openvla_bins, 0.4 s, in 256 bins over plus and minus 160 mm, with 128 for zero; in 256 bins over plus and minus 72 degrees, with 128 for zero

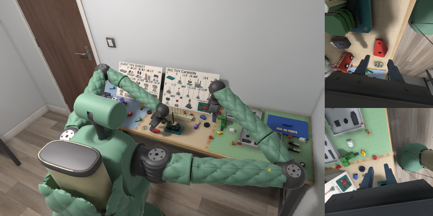R 308 60 1239, 10 78 62, -44 59 -67, 30. L -60 131 1483, -29 54 79, -58 56 -59, 51. Camera 1058, -10 -78 -62

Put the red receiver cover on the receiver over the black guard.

128 128 128 128 128 128 69 130 141 139 128 128 128 118
